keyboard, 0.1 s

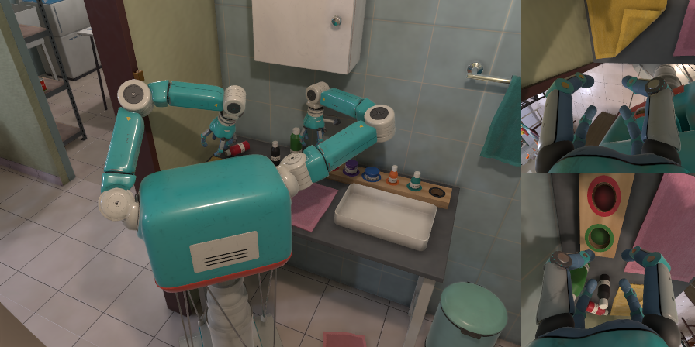R 174 875 1403, -7 100 1, -88 -5 -47, 53, tips 0 -33 123, 34 0 123, 0 33 123, -34 0 123. L -178 745 1189, -38 89 25, 91 31 26, 56, tips 0 34 123, 35 0 123, 0 -35 123, -35 0 123. Base. Camera 1020, -2 59 81, 100 3 0

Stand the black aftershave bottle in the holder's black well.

R> a23 f1 w8 e1 l1 x1
